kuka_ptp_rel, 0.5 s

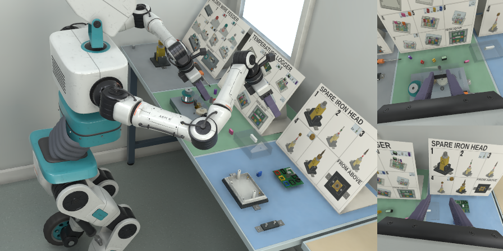R joints 84 52 -56 92 -119 93 42, 622 -354 225, 58 -11 -81, -19 -98 0, 60. L joints 101 8 -94 98 -113 84 89, 517 -46 123, 55 -3 -84, -7 -100 0, 39. Torso joints 276. Base. Camera -410 -1479 1172, 42 70 -58, 88 -46 9

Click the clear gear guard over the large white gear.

L: PTP_REL {A1 -2.18, A2 -0.56, A3 -1.89, A4 -0.15, A5 -2.55, A6 -1.42, A7 1.32}
L: GRIP(28.8)
